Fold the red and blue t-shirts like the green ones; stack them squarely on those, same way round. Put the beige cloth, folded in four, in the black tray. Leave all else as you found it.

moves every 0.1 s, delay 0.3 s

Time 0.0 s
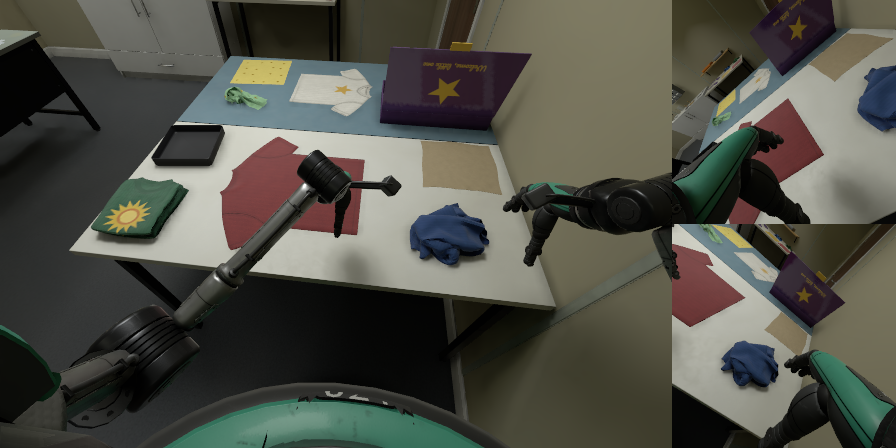C552 R581602323499600501511499599096t515488623i521606624m504606625r487607622l472604602e601588223 L501621350499600500488500401096t515512623i521394624m504394625r487393622l472396602e438597270 E506551

hold
B502502500
B508508500
B516516500
B524524501
B530531501
B536537501
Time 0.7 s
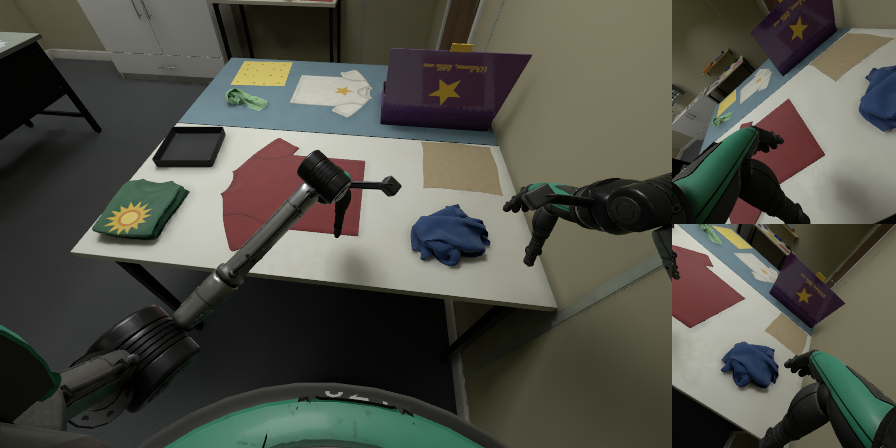C552 R580602323499600501511499599096t515488623i521606624m504606625r487607622l472604602e600588224 L501621350499600500488500401096t515512623i521394624m504394625r487393622l472396602e438597270 E506551

B540541500
B542543501
B543544501
B542543501
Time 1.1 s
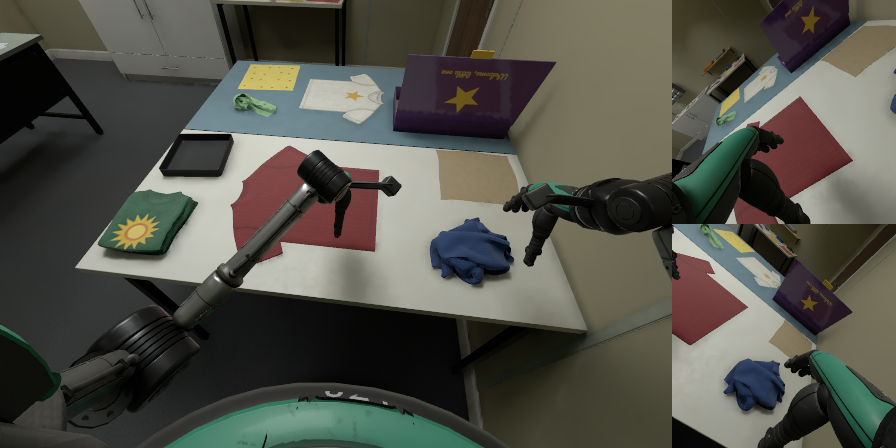C552 R581602323499600501511499599096t515488623i521606624m504606625r487607622l472604602e602588221 L501621350499600500488500401096t515512623i521394624m504394625r487393622l472396602e440597267 E506551

B540541500
B536537501
B531532501
B524525501
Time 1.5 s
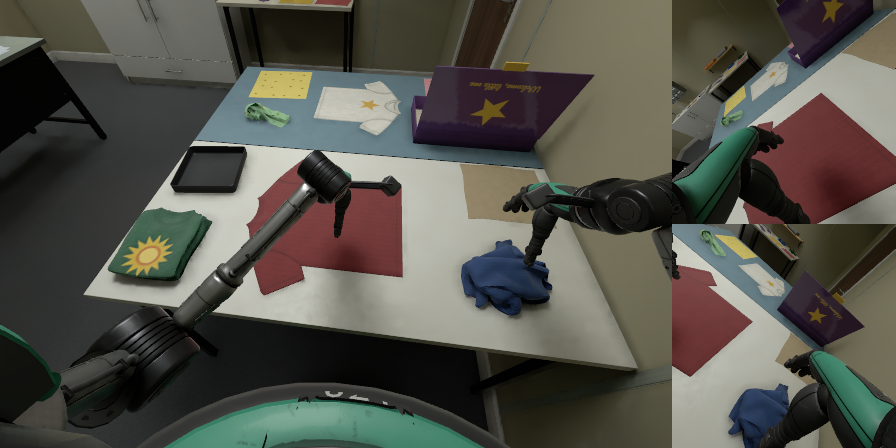C553 R581602323499600501511500599096t515488623i521606624m504606625r487607622l472604602e603588221 L501621350500600500488500401096t515512623i521394624m504394625r487393622l472396602e440597267 E506551

B517517500
B509508500
hold
hold
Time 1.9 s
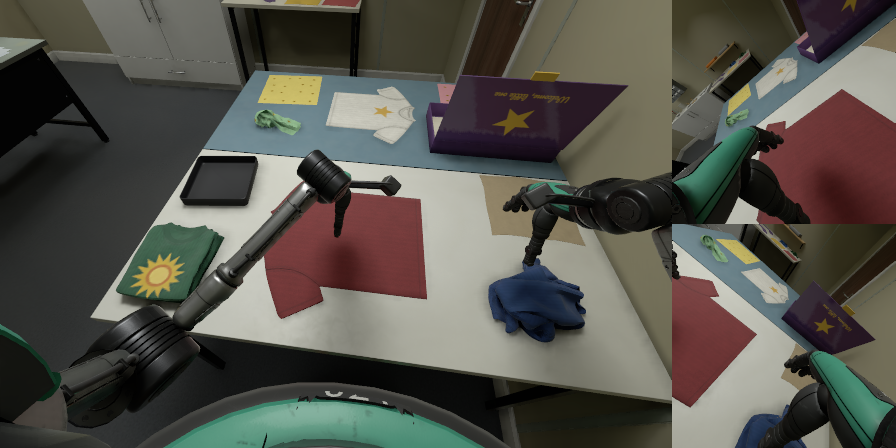C553 R581602322500600500511500599096t515488623i521606624m504606625r487607622l472604602e602588222 L501621350500600499488499401096t515512623i521394624m504394625r487393622l472396602e439597269 E506551

hold
hold
hold
hold
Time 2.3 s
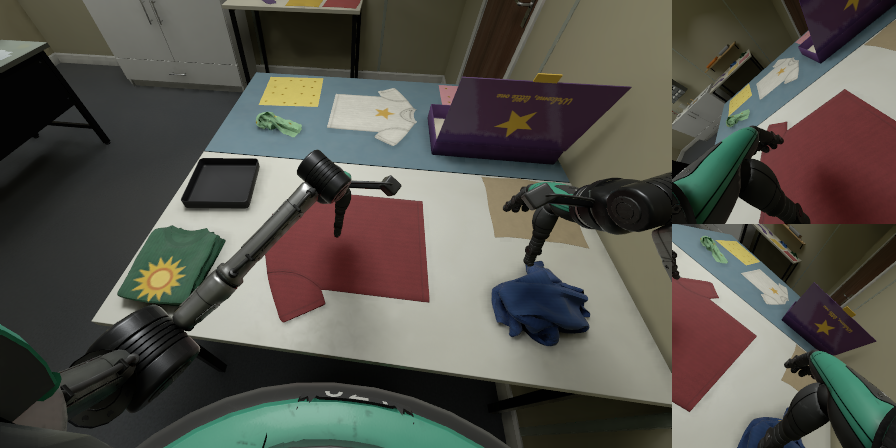C552 R581602323499600501511499599096t515488623i521606624m504606625r487607622l472604602e600588224 L501621350499600500488500401096t515512623i521394624m504394625r487393622l472396602e438597270 E506551

hold
hold
R497502499t500501500i500499500m500499500r500499500l500499500 L497499494t500499500i500501500m500501500r500501500l500501500
R492504499t500506501i500494501m500493500r500493500l500495503 L493499490t500494501i500506501m500507500r500507500l500505503
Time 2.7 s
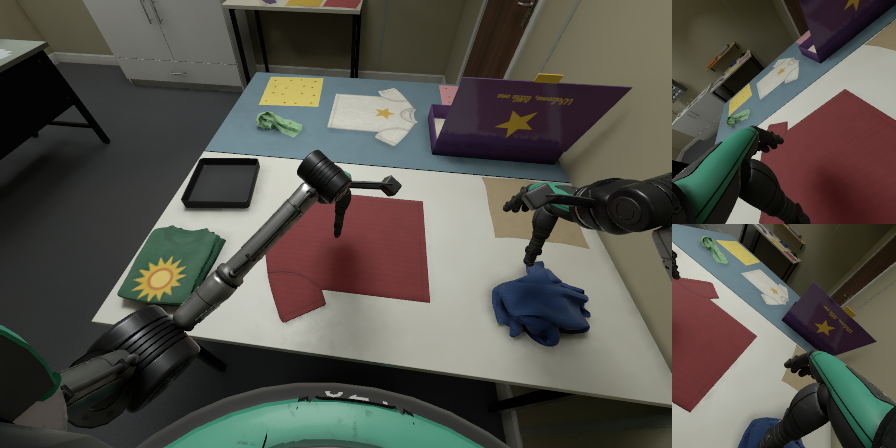C553 R581602323499600501511500599096t515488623i521606624m504606625r487607622l472604602e601588223 L501621350500600500488500401096t515512623i521394624m504394625r487393622l472396602e439597269 E506551

R488506499t500511501i500489501m500488500r500488500l500492504 L488500486t500489501i500511501m500512500r500512500l500508504
R487507499t500515501i500486501m500488500r500488500 L487500484t500485501i500514501m500512500r500512500
R487508499t500513500i500488500m500488500r500488500l501493503 L486500482t500487500i500512500m500512500r500512500l501507503
R485509499t500512500i500489500m500488500r500488500l501493503 L485499480t500488500i500511500m500512500r500512500l501507503
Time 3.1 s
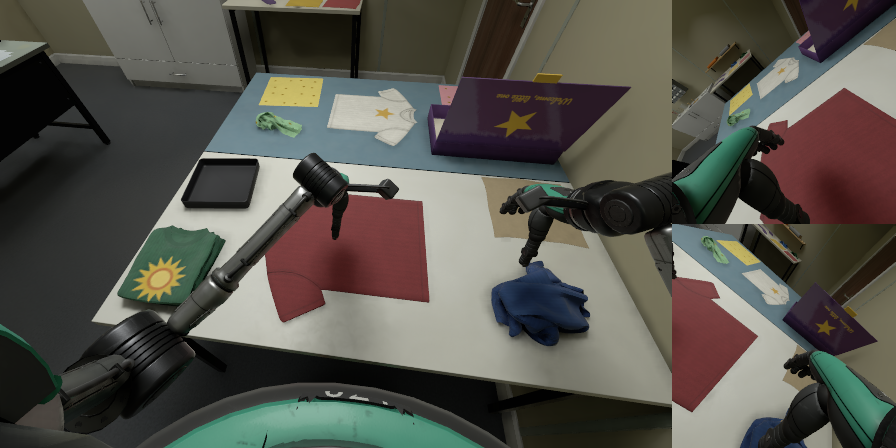C552 R579603323499600501511499599095t515492624i521601625m504602625r488602622l472602604e600588223 L499621347500600500488500401095t515508624i521399625m504398625r488398622l472398604e437597268 E506551

R484509499t500513500i500489500m500488500r500488500l500489503 L483499478t500487500i500511500m500512500r500512500l500511503
R482510499t500513500i500488500m500488500r500488500l500486502 L482499477t500487500i500512500m500512500r500512500l500514502
R482510498t500511500i500488500m500488500r500488500l500488500 L482500476t500489500i500512500m500512500r500512500l500512500
R481511498t500509500i500489500m500488500r500489500l500490499 L482500476t500491500i500511500m500511500r500511500l500510499
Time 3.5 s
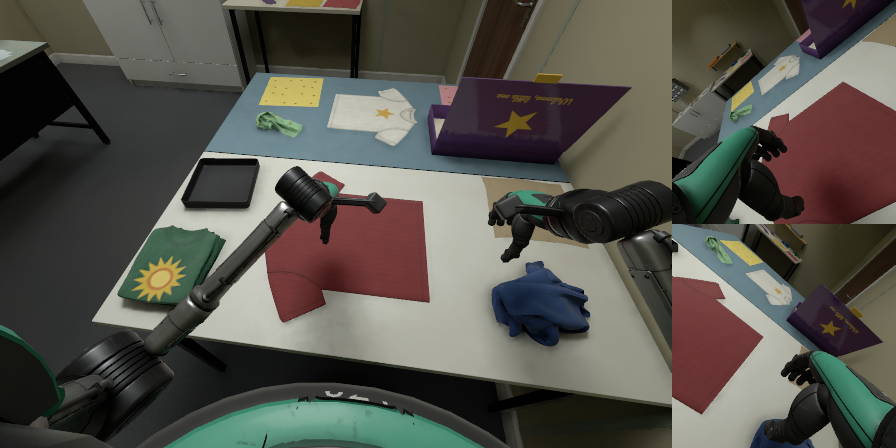C552 R573607322499600500511500599062t515508624i521585626m504586625r488586622l473592608e598590223 L493621340500600500488500401062t515492624i521415626m504414625r488414622l473408608e431599262 E506551

R481511498t500502500i500494500m500495500r500495500l500492500 L481500475t500498500i500506500m500505500r500505500l500508500
R481511499500501500500t500502500i500497500m500496500r500497500l500495500 L481499475500500500500t500498500i500503500m500504500r500504500l500505500
R482510499t500499500i500498500m500499500l500497500 L482499475t500501500i500502500m500501500l500503500
R482510499t500506499i500496499m500497499 L482499477t500494499i500504499m500502499
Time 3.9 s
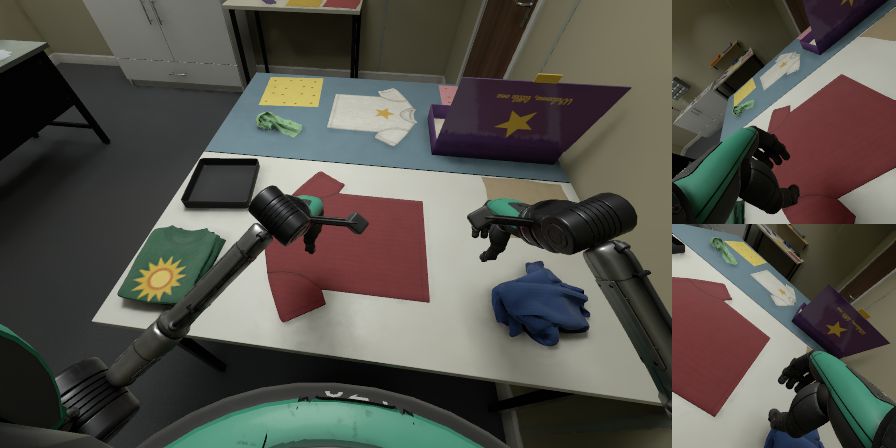C552 R566611322499600501511500599034t515522624i521571626m504571625r488572622l472576609e595592223 L486621330500600500488500401034t515478624i521429626m504429625r488428622l472424609e423600254 E506551

R483510499t500502500i500500499m500499500r500499500 L483500478t500498500i500500499m500501500
R485509499t500504500i500499500m500499500 L484500479t500496500i500501500m500501500e478491482
R486508499t500500501i500502500m500501500 L486500481t500500501i500498500
R487508499 L487499483
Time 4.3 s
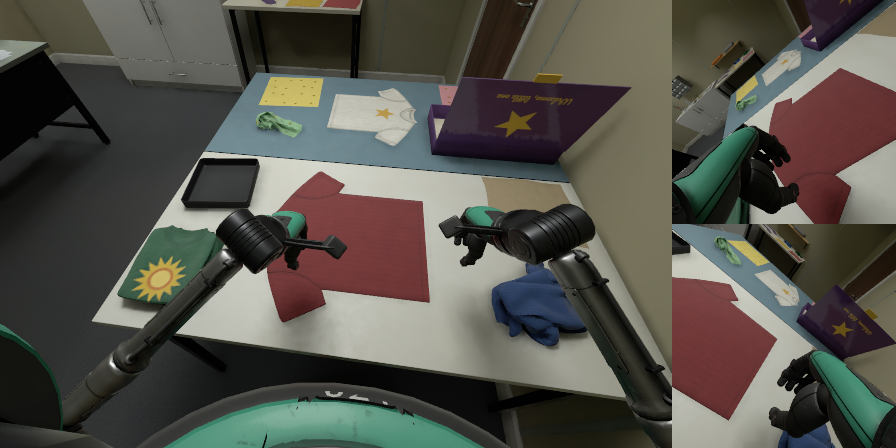C552 R558616321499600500512500599029t515524624i521567625m504569625r488570622l472572609e592594224 L478620321500600500488500401029t515476624i521433625m504431625r488431622l472428609e414598245 E506551

R489507499t500499500i500501500 L489500485t500501500i500499500
R491505499 L490500488
R494503499 L494500493
hold
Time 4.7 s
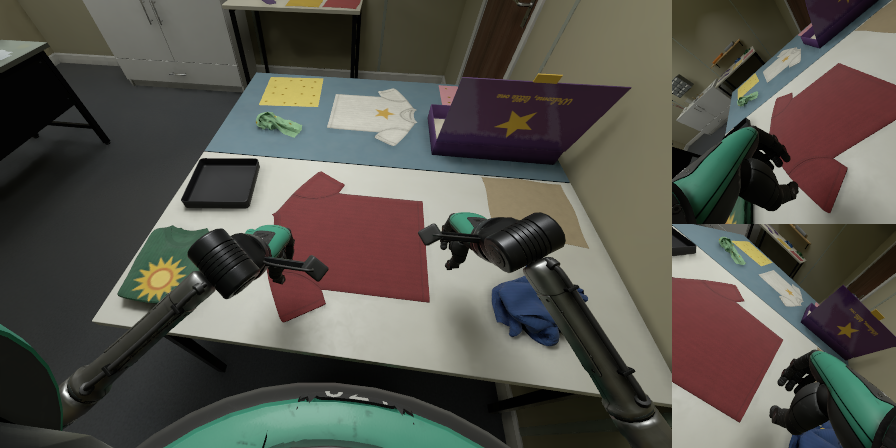C552 R553619321500600500512500599029t515525625i521568625m504569625r488569622l472572609e589596224 L473620313500600500488500401029t515475625i521432625m504431625r488431622l472428609e406595238 E506551

R500500500
hold
hold
R500502500 L500501499
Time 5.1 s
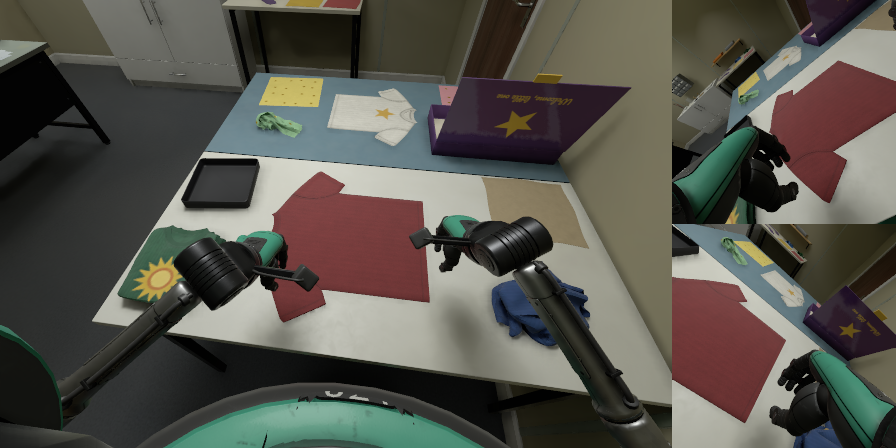C552 R551620321500600500512500599030t515524624i521569625m504569625r488569622l472572609e587597224 L471620310500600500488500401029t515476625i521431625m504431625r488431622l472428609e403593234 E506551

R500507500499500499500e497508501 L500507499e503509496
R500514500e495518501 L500515500e506519494
R500522500e494526499 L500523500e508527493
R500527500e495527497 L500526500e507528492
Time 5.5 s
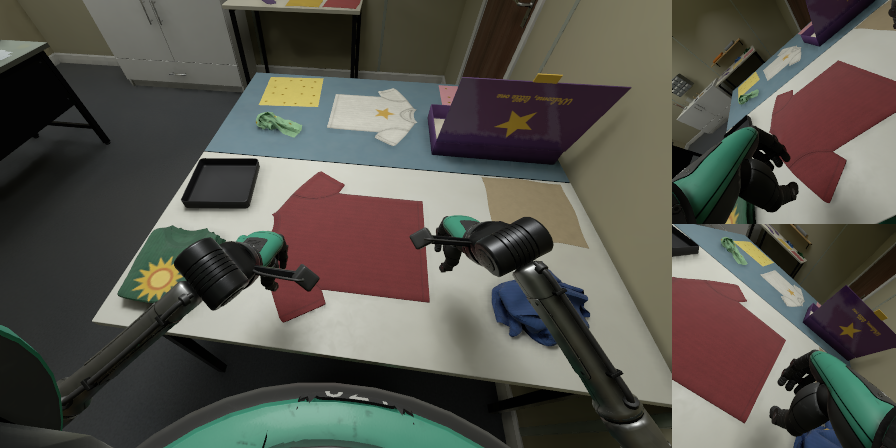C553 R551621321500600500512500599030t515524624i521569625m504569625r488569622l472572609e587597224 L471621310500600500488500401029t515476625i521431625m504431625r488431622l472428609e403593234 E506551

R500527500e496526497 L500526500e507527493
R500525500e497525498 L500525500e505526494
R500522500e497525499 L500522500e505525496
R500521500e497525500 L500521500e504524497
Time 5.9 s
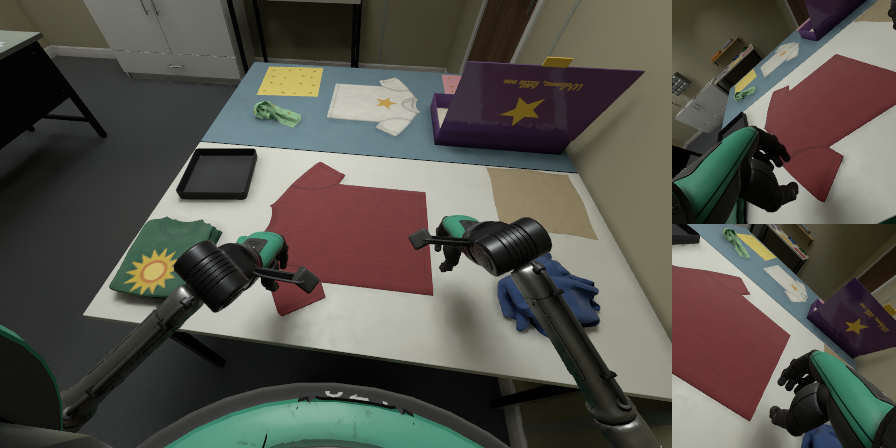C553 R551622319500600499512501599030t515524624i521569625m504569625r488569622l472572609e585597222 L471621309500600500488500401029t515476625i521431625m504431625r488431622l472428609e405593229 E506551

R500520500e497525500 L500521500e504524497
R500521500e497524500 L500523500e504524497
R500522500e497524500 L500524500499500500500e503523499
R500521500e497524500 L500527499498500500500e501522500
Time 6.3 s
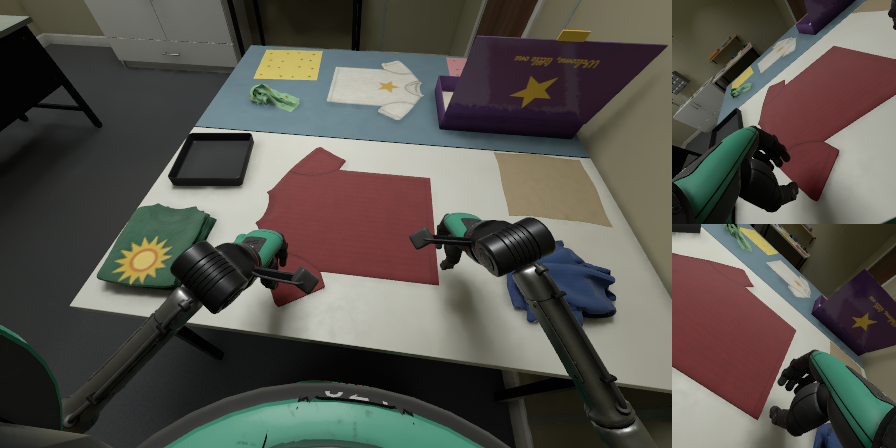C555 R550621317500600500512500599030t515524624i521569625m504569625r488569622l472572609e583597219 L470621306500600500488500401029t515476625i521431625m504431625r488431622l472428609e407593225 E506551

R500521500e496524500 L500528499497500500500e500522501
R500518500e496525500 L500526499e500522502
R500511500e496523502 L500517499498500500500e501521503
Re496514502
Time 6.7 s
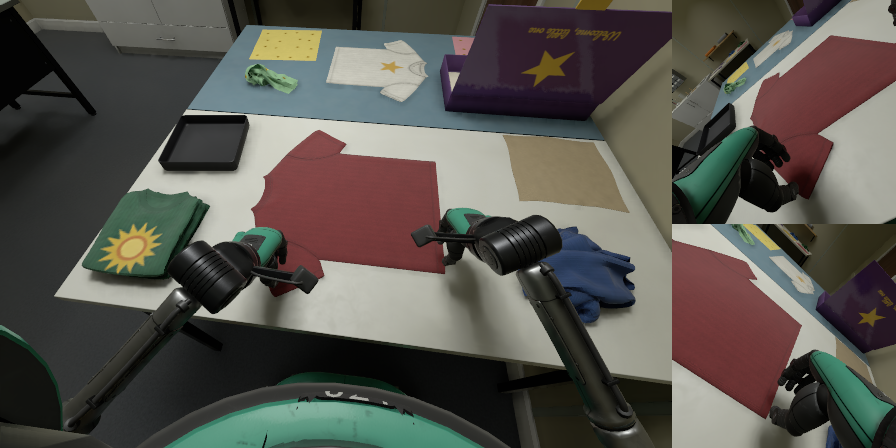C557 R550620313500600500512500599030t515524624i521569625m504569625r488569622l472572609e581598215 L470622302500600497488497401029t515476625i521431625m504431625r488431622l472428609e408593221 E506551

hold
L500499500
hold
hold
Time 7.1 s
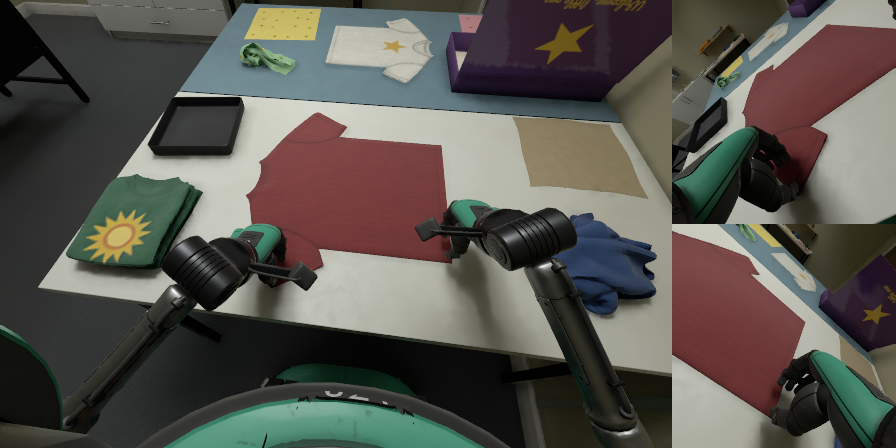C558 R550616311500600500512500599030t515524624i521569625m504569625r488569622l472572609e580598214 L469619300500600496489496401029t515476625i521431625m504431625r488431622l472428609e408592219 E506551

hold
R500503501 L500502501501500500500
R499505501501500500500 L499502502502500500500
R499507501 L499503502502501500500
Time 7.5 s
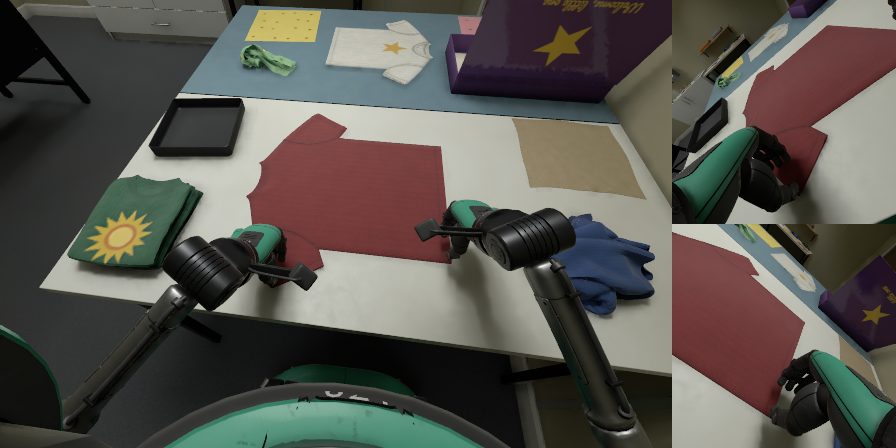C558 R550617311500600500512500599030t515524624i521569625m504569625r488569622l472572609e580598214 L470620300500600496488496401029t515476625i521431625m504431625r488431622l472428609e408593220 E506551

R499508501502500500500 L499504502502501500500
R500509502 L500505502503500500500
R500510501 L500506501503500500500
R500510501501500500500 L500506501503500500500
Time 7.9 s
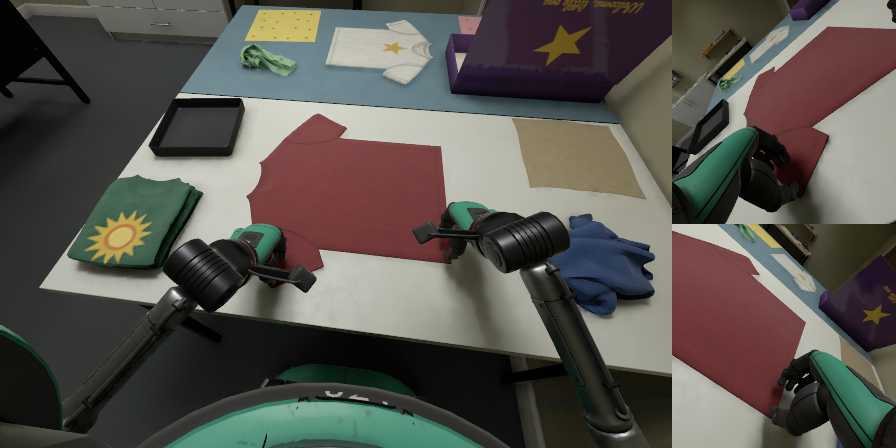C558 R549618312500600501512499599030t515524624i521569625m504569625r488569622l472572609e579598213 L469621301500600498488498401029t515476625i521431625m504431625r488431622l472428609e407592219 E506551

R500510500 L500506501503500500500
R500510500501500500500 L499507500
R500509500 L500507500
R500507500 L500506500
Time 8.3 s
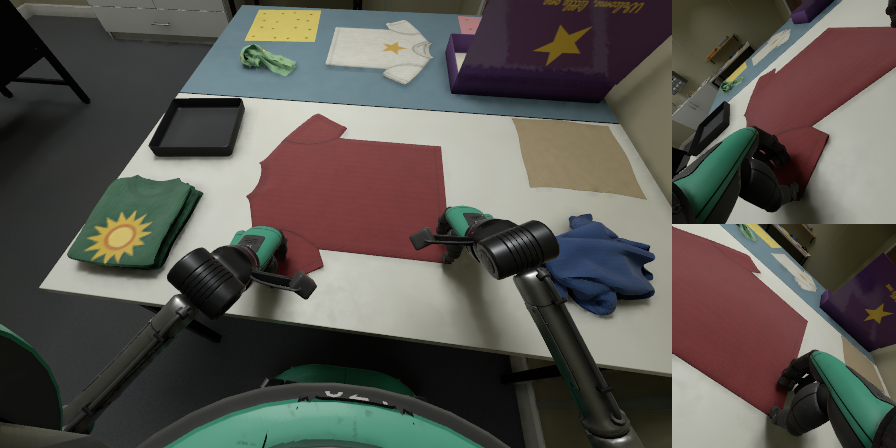C558 R549622312500600502512498599030t515524624i521569625m504569625r488569622l472572609e579598211 L469623302500600502488502401029t515476625i521431625m504431625r488431622l472428609e406591217 E506551

R500508500 L500506500
R500508500
hold
Rm500499501
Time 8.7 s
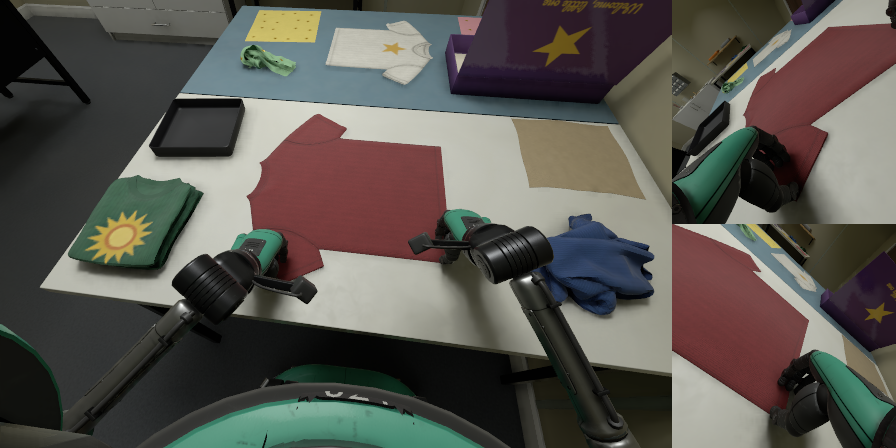C558 R549624313500600503512497599029t515525624i521569625m504569625r488569622l472572609e579598211 L469625302500600504488504401029t515475624i521431625m504431625r488431622l472428609e406591217 E506551

Rt501502500i500499500r500496500l500495500
Rt501507499i500497500m500499500r500495500
R500507501t502515497i500493499m500497499 L500504502t500496500i500504500m500505500r500505500l500505500
R500505502t503525493i500488497m500494498r500497500l500498500 L500504503
R500503502t503526490i499485495m500492497r500498500l500498500 L500503504i500504500m500505500r500505500l500505500
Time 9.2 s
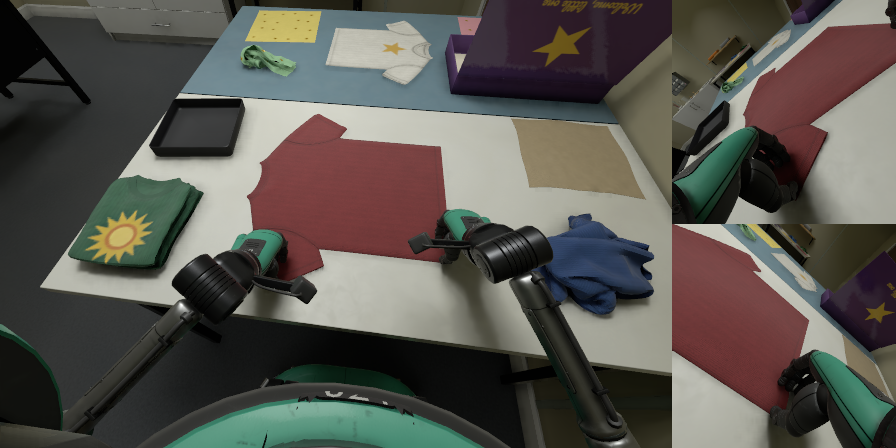C558 R549624313500600503512497599029t515525624i521568625m504569625r488567622l472569609e579598211 L469625302500600503488503401028t515475624i521431625m504431625r488431622l472428609e406591217 E506551

R501502502i499488496m500493498r500497500l500497500 L500503504t500497500i500504500m500505500r500505500l500505500
R501502502t501513494i500490497m500495499r500496500l500496500 L500503503t500497500i500504500m500505500r500505500l500505500
R501502503i500489497 L500503503t500497500i500504500m500505500r500505500l500505500
R500502503t502514494i500488497m500496500r500497500l500497500 L500503503t500497500i500504500m500505500r500505500l500505500
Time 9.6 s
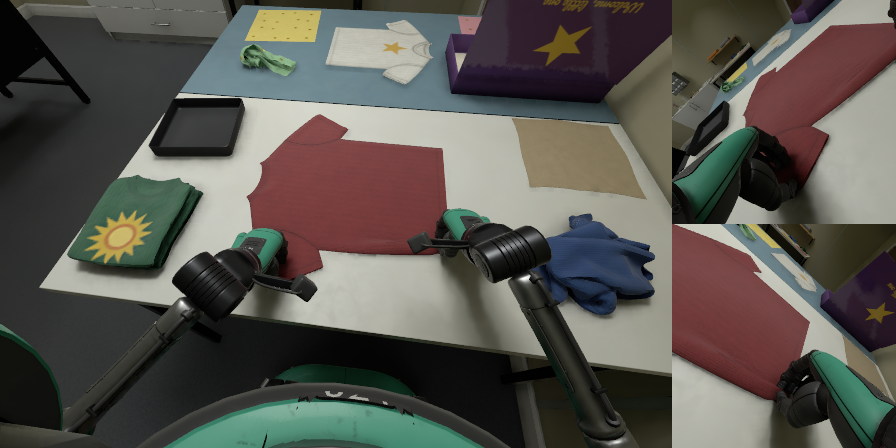C558 R549625313500600503512497599000t517545619i521559623m504562623r488563622l472566609e579598211 L469625302500600503488503401021t515472624i521436625m504437625r488436622l472434609e406591217 E506551

R500502503i499488496m500495499r500497500l500497500 L500503504t501496500i500504500m500505500r500505500l500505500
R500502503t502516493i499487496r500497500l500497500 L500503504i500505500m500505500r500505500l501505500
R501503503m500495499r500497500l500497500 L500503503t500496500i500505500m500505500r500505500l501505500
R501503503t502517492i500486495 L500503503t500496500i500505500m500505500r500506500l500505500
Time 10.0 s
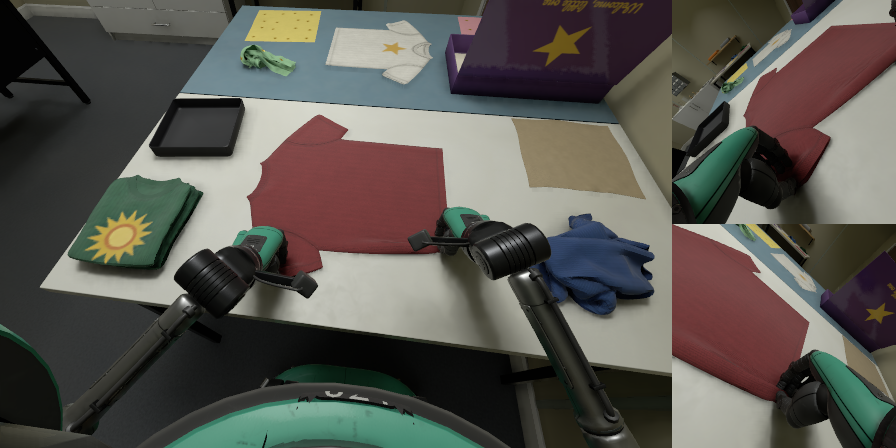C558 R550625314500600504512496599000t517545620i521559624m504559623r488559622l472561609e579598212 L469625303500600503488503401013t514469624i521441625m504443625r488443622l472440609e407591218 E506551

Ri500486495m501495499l501498500 Li500505500m500505500r500506500l500505500
Rt502518491i499485494m501495498r500499500 L500503501t500496501i500505500m500506500r500505500l500505500
Rr500499500 Lt500496500i500505499
Rm500495498l500499500 Lt500495500i500505498
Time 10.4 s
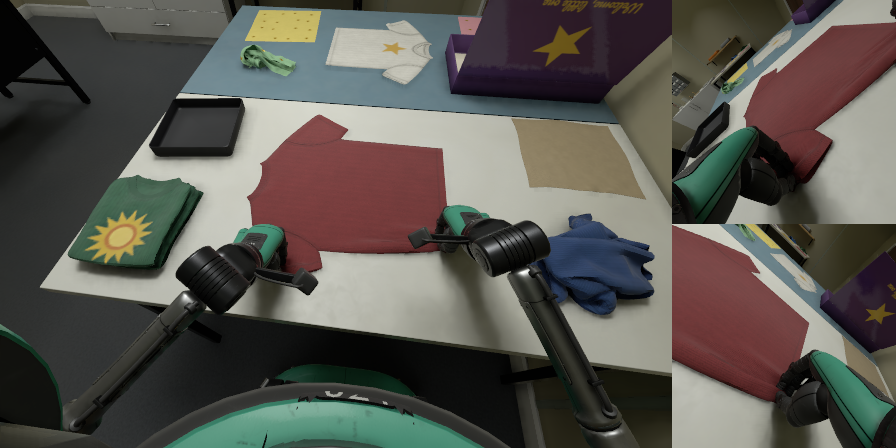C558 R550625315500600504512496599000t517545620i521559624m504557623r488556622l472558609e579598213 L469625305500600503488503401002t515465624i521446625m504449626r487449622l472447609e407592219 E506551

Rr500499500 Lt500497499i500503499m500502499
Lt502486495i499508497m500505497
Rt502519491 Lt503475489i498514494m501508495
Ri500484494 Lt504467485i498518492m501510495
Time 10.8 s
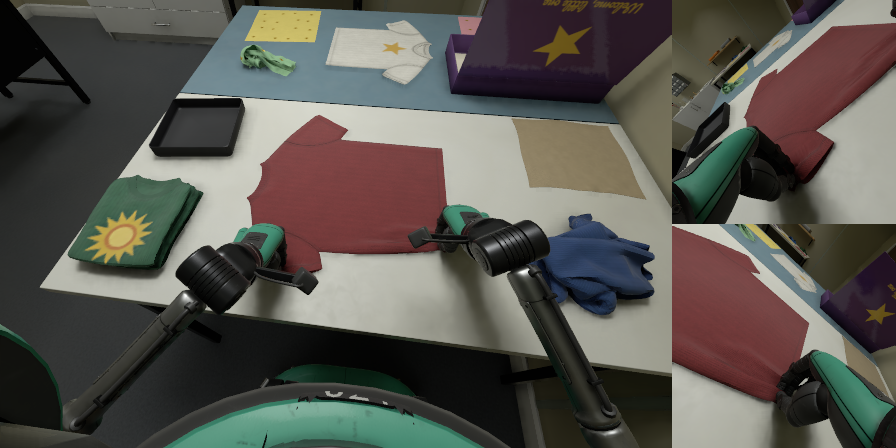C558 R550625315500600504512496599000t516545620i520559624m504556624r488555622l473556609e579598213 L470625305500600504488504401000t515463625i521449626m504452626r487453622l472451609e407592219 E506551

Lm501510495
Rr500499500
Rm501494498l500499500 Li499520491
hold
hold
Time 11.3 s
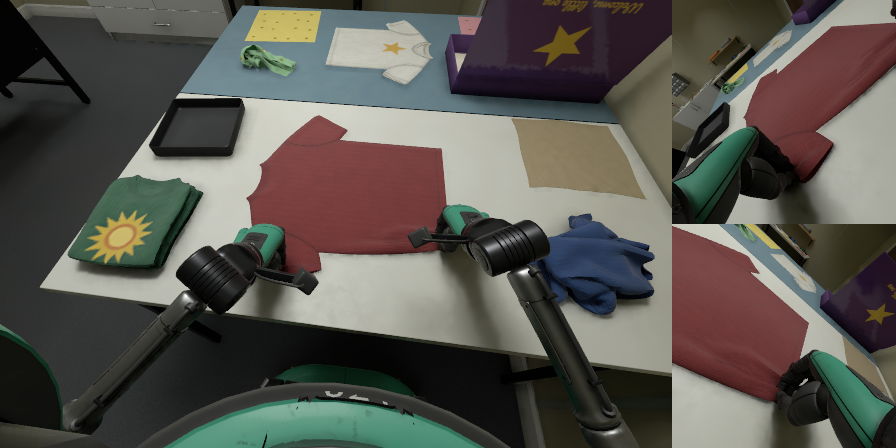C558 R550625315500600504512496599000t516545621i520559625m504557624r488554622l472556609e579598213 L469625305500600504488504401000t514456623i520449626m502454625r487453622l472451609e407592219 E506551

Ri500483494
R500502500 L500501501
R500501500t502520491 L500496502
R500499501r500499500l500499500 L501491505
R500496501t502521490i499483493m500494497 L501487506
R500494502i499482493 L501485508
R501492502r500499500l500499500 L501483509
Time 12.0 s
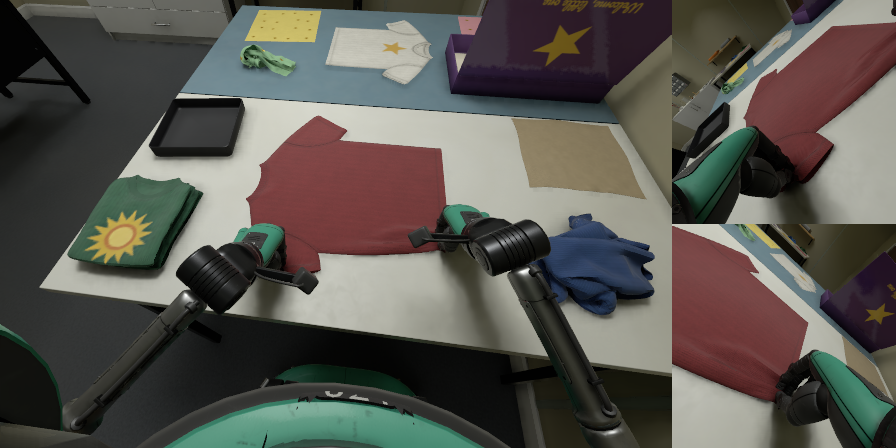C558 R550624315500600504512496599000t517545621i521558625m505556624r488553622l472555609e579598213 L469625305500600503488503401000t514455623i521450626m502454625r487453622l472451609e407592219 E506551

R501492503m500494498 L501482511499500500500
R501492504499500500500 L502481512
R500492506 L502481515499500500500
R501492506498500501500t501521490i498481493r500499500 L502481517499500500500
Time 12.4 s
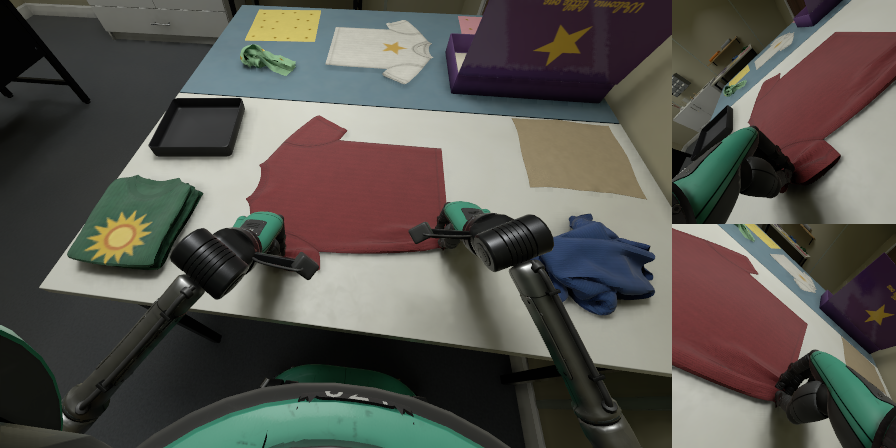C558 R550622316500600503512497599000t517546621i522559626m504555624r488552622l472554609e579598214 L470619308500600503488503401000t514455623i521450626m502454625r487453622l472451609e409594223 E506551

R501492507498500501500l500499500 L502482518498500500500
R501493507498500500500t501522489m500495498 L502483519
R500494507498500500500i497480492r500499500 L502485519498500500500
R500495507497500500500m501494498l500499500 L503486519497500500500
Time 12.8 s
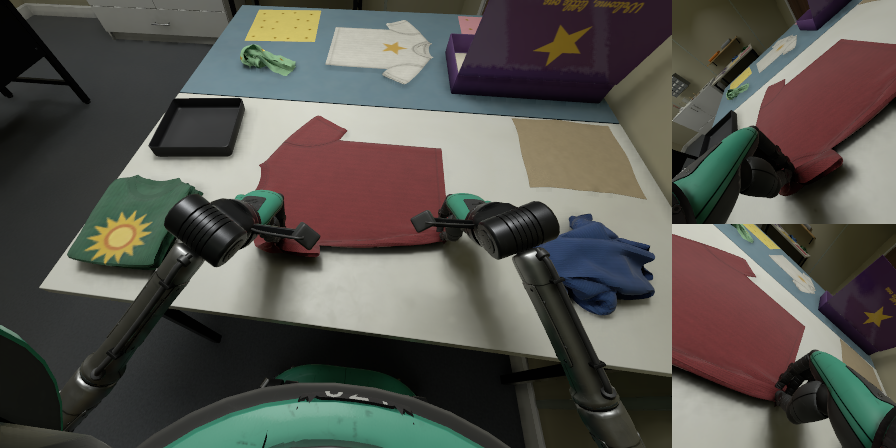C558 R550619318500600502512498599000t517546621i522559626m504553624r488552622l472554609e578599218 L471611313500600502488502401000t514455623i521450626m503454625r487453622l472451609e413596232 E506551

R501496507496500501500r500499500 L503488520497500500500
R501496507497500501500t502522489 L503489520497500501500
R501497506497500500500t502523488m500494497r500499500 L502491519497500501500
R501497505497500500500l500499500 L502492517497500500500
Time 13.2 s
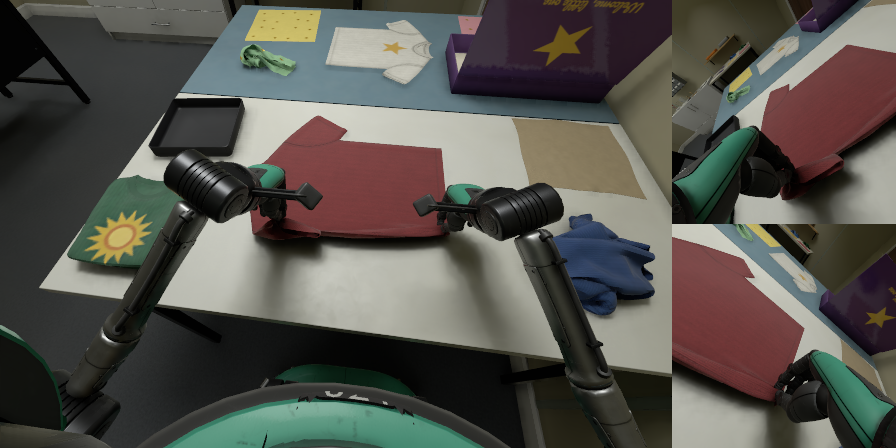C558 R550616321499600498512502599000t517546622i523559626m504553624r488550622l472552609e578599225 L472604322500600498488498401000t514455623i521450626m503454625r487453622l472451609e419598246 E506551

R500498504i497479492 L501493515497500500500
R501499504498500500500 L502494514
R500499503 L501496511499500500500
Rm501494497r500499500 L501498505
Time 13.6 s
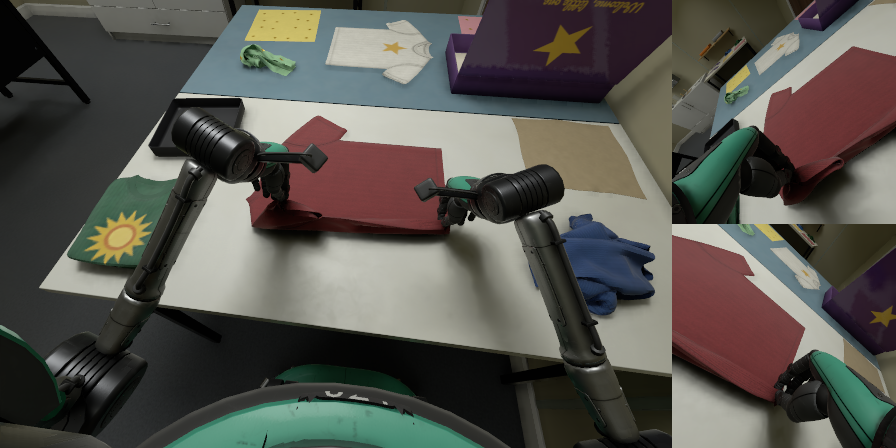C558 R551615323499600494512506599000t517546622i523559626m504552624r488550622l472552609e577599228 L473601328499600494488494401000t514455623i521450626m503454625r487453622l472451609e423597253 E506551

Ri492483492l501499500
hold
hold
Ri494482492
